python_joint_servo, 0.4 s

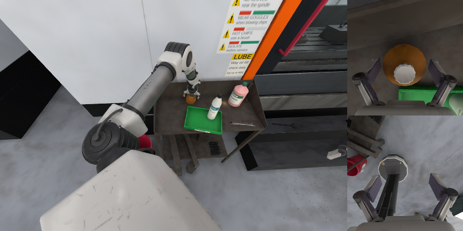R joints 146 0 98 0 -49 0, 564 -247 348, 0 0 -100, 0 -100 0, 96. L joints 103 20 69 -36 -16 48, 677 473 55, 28 20 -94, 58 -82 0, 96. Torso joints 829. Camera 107 56 747, 40 44 -81, 74 -67 0
right.servo_j([2.557, -0.001, 1.707, -0.001, -0.847, 0.001])
right.gripper.move(0.096)
left.servo_j([1.802, 0.356, 1.207, -0.633, -0.288, 0.837])
left.gripper.move(0.096)
torso.move(0.829)

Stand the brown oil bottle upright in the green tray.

right.servo_j([2.556, -0.001, 1.706, -0.001, -0.848, 0.001])
left.servo_j([1.799, 0.356, 1.201, -0.618, -0.290, 0.823])
left.gripper.move(0.064)
